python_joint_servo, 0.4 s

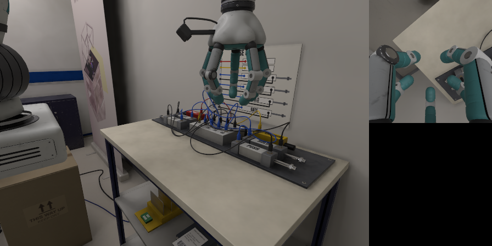R joints 37 12 103 0 65 -38, 454 -299 258, 1 0 -100, 100 1 1, 60, tips 0 -38 146, 36 -12 146, 22 31 146, -23 31 147, -36 -12 147. Torso joints 720. Base. Camera 130 -552 324, 59 75 -30, 79 -62 -1
arm.servo_j([0.653, 0.202, 1.804, 0.007, 1.128, -0.662])
arm.gripper.move(0.060)
arm.move_thumb(0.000, -0.038, 0.146)
arm.move_index(0.036, -0.012, 0.146)
arm.move_middle(0.022, 0.031, 0.146)
arm.move_ring(-0.023, 0.031, 0.147)
arm.move_little(-0.036, -0.012, 0.147)
torso.move(0.720)
base.move(0.000, 0.000, 0.000)

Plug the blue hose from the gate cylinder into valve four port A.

finish()
